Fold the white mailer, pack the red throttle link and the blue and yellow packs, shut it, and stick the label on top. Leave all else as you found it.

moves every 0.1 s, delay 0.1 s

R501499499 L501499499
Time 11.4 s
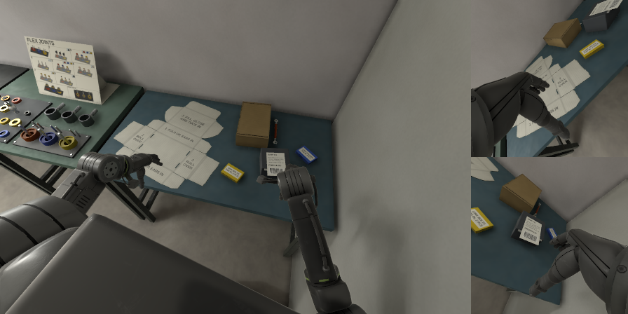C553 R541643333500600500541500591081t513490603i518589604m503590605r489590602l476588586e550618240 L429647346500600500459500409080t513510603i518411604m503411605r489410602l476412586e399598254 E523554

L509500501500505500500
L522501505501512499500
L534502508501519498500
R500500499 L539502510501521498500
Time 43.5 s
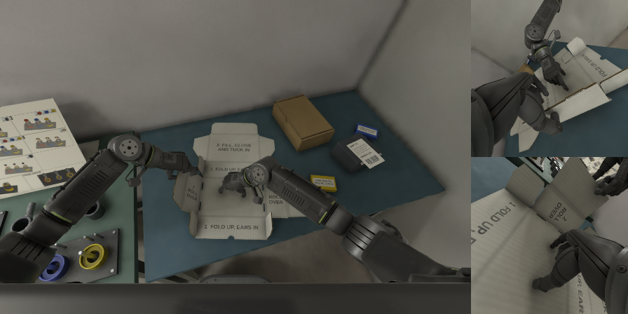C555 R498667331500600500402500520047t512499604i512581605m505536562r492534555l482533550e571610277 L463640334513599502402513486023t514486591i514439592m505463562r492467555l482467550e400600268 E500556

Rt499507501i500503499 L543499499t501483495i502515493l501500498
L532501499t501489497i501508497m500500497r500500497l501500498
L519500500t500498500i500499501m500500497l501500498
Rt499508501 L510501500i499499503r500500498l500500498
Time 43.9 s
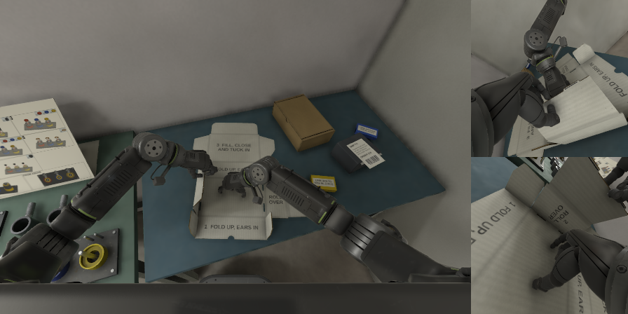C555 R497667331501600500402501520047t512499604i512582604m505536562r492534555l482533550e570609277 L478638333513599502402513486002t514473588i516453586m505463559r492467553l483467548e407603272 E500556

L508501500i499498503m500500498r500499498
L510503500t501500501i500501502m500499500r500499499l500499500
Ri500502500 L512505500t501498500i500502500m500500501r499499500
L510505500i500502500
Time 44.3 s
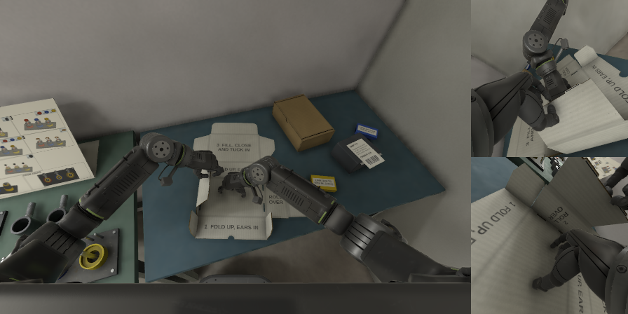C555 R498667331501600500402501520047t512499604i512582604m505536562r492534555l482533550e571609277 L482638333514599502402514486005t514474589i515450590m505463556r492466551l482467546e409604273 E500556

L490497501t500499500i500499500m500500502r500500501l500500501
L467488502t500501501i499496501m500501503r500500503l500501502
L450486502t500506502i499491501m500500504r500500504l500501503
Rt499508500i500501500 L446489502t500503501i499495501m500501503
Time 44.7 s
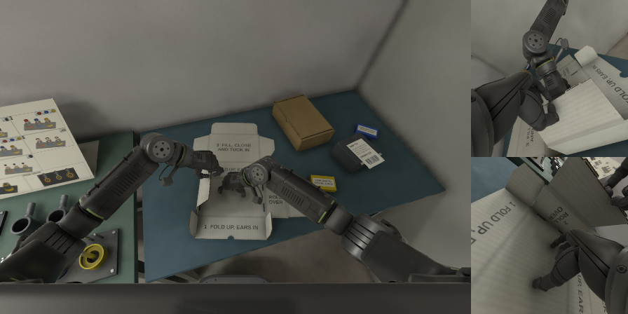C555 R497667331501600500402501520047t513500604i513582604m505536562r492534555l482533550e570609277 L480637333514599502402514486004t514473589i515450590m505464559r492466552l482467547e407603273 E500556

Ri500501501 L454494503t499508502i499493501m500500502
L465497503t500503500i500497500
Rt500509501 L476499502t499507500i499493500
R500510499i501500500 L484499502
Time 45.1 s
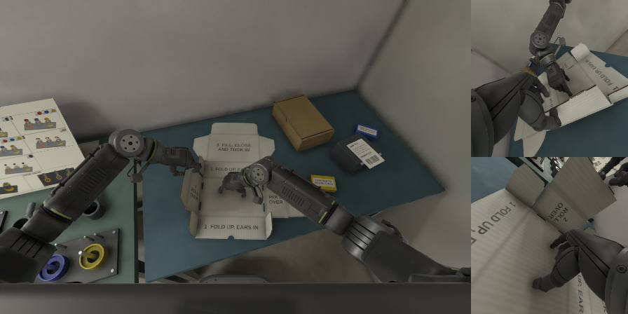C555 R498667331500600500402500520047t512500604i512582605m505536562r492534555l482533550e571610277 L463634334514599502402514486015t514481591i514442592m505464562r492466555l482467550e398598269 E500556

R500504499 L491500502t499503500
R500495499t500505499i500498498
R502484499t500505494i500491491
R508473499501500500500t500507487i500487487 L503500499t500502500i500498500
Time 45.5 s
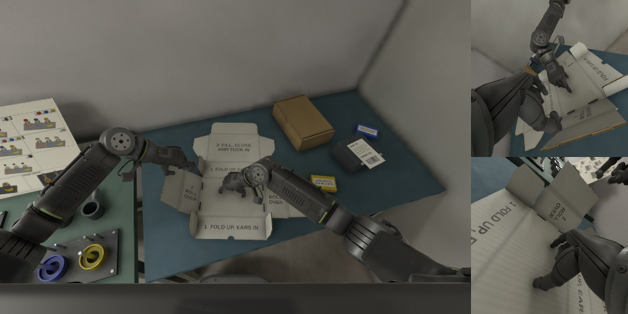C555 R498667330501600499402501520043t512503604i513582604m505536562r492534555l482533550e571609276 L459634334514599502402514486022t513485591i513437591m505464562r492466555l482467550e397597267 E500556

R527476496503500501500t500506488i500491489 L519501496500500502500t500507501i499492502
R546486494503500502500t500503499i500497500 L538504494500500504500t499512507i499487508
R560495495504500502500t501511499i502489497m500500498r500500498l500500498 L551512494500500505500t500514511i500486512
R565497496504500503500t500500499i500499499m500501500r499500500l501500500 L555520495500500505500t500509510i500491509
